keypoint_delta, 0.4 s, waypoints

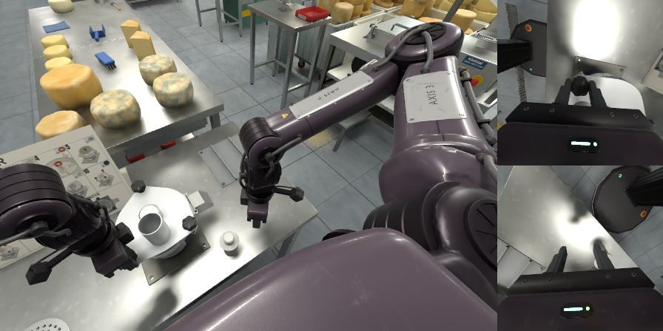R 26 568 265, 0 100 0, -12 0 -99, 52. L -281 527 137, 0 100 0, -65 0 76, 33. Base. Camera 710, 0 79 61, 100 0 0

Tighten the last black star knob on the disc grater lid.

R500500500 L500501500538499478461499520 B500500500
